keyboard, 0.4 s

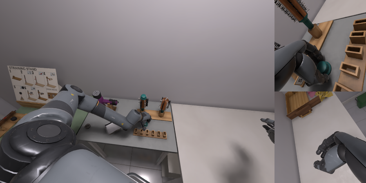R 589 417 213, 8 54 84, 69 58 -43, 17, tips 17 30 124, 25 64 124, 6 63 124, -13 40 66. L 65 731 381, -1 100 -1, -72 -1 -69, 45, tips 17 -17 123, 26 -78 125, 6 -78 125, -13 -40 67. Base. Camera 757, 0 70 71, 100 0 0

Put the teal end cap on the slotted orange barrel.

L> f2 x6 thumb 0 -6 0 index -1 6 0 middle 0 6 0
